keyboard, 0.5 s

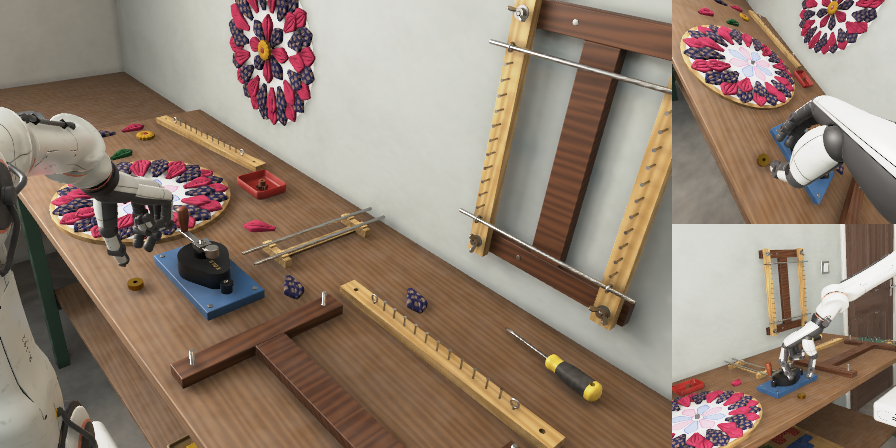R -351 631 958, 0 100 0, 36 0 93, 38, tips 21 37 176, 34 96 178, 9 96 178, -14 57 94, -30 56 85. Base. Camera 1524, 3 50 86, 100 -5 0

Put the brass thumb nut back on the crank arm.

> a2 f30
